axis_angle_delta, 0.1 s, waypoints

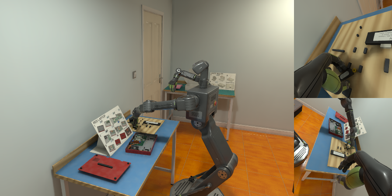R 482 -363 315, 0 0 -100, 13 99 0, 14, tips 15 32 124, 24 62 126, 7 62 125, -10 40 66, -22 39 60. L 653 99 24, -1 0 -100, -89 46 1, 30, tips 15 -25 124, 23 -69 125, 6 -69 125, -10 -40 66, -21 -39 60. Base. Camera -538 1553 877, 56 -78 -29, -81 -58 0

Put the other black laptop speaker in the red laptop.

right position: 0.0 0.0 0.0; rotation: -0.75 -0.40 -0.52 0.5; gripper: 1.5; thumb: 0.0 0.1 0.0; index: 0.0 -0.1 0.0; middle: 0.0 0.0 0.1; ring: 0.0 0.0 -0.1; little: 0.1 0.0 0.0
left position: 0.0 0.0 0.0; rotation: 0.94 0.10 -0.32 0.1; gripper: 3.0; thumb: 0.0 -0.2 0.0; index: 0.0 0.2 0.0; middle: 0.0 0.2 0.0; little: 0.0 0.0 0.0
base: 0.0 0.0 0.0
